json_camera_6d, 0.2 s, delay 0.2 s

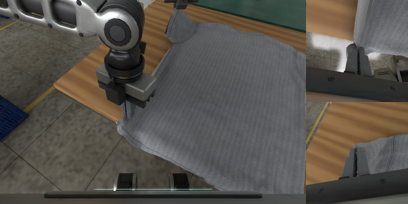R 91 -368 549, -1 -22 98, 100 -1 1, 4. L -61 26 364, -8 67 74, 87 40 -27, 2. Base. Head 0 57. Camera 377, 0 -54 -84
{"right": {"position": [0.091, -0.368, 0.549], "rotation": [-0.006, -0.976, -0.219, 1.000, -0.007, 0.005], "gripper": 0.004}, "left": {"position": [-0.061, 0.026, 0.364], "rotation": [0.479, -0.627, 0.615, 0.874, 0.405, -0.269], "gripper": 0.002}, "base": [0.000, 0.000, 0.000], "head": [0.000, 0.995]}

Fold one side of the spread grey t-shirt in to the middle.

{"right": {"position": [0.135, -0.365, 0.509], "rotation": [0.096, -0.969, -0.225, 0.990, 0.118, -0.083], "gripper": 0.006}, "left": {"position": [-0.044, 0.026, 0.347], "rotation": [0.478, -0.607, 0.635, 0.873, 0.406, -0.268], "gripper": 0.000}, "base": [0.000, 0.000, 0.000], "head": [0.000, 0.993]}
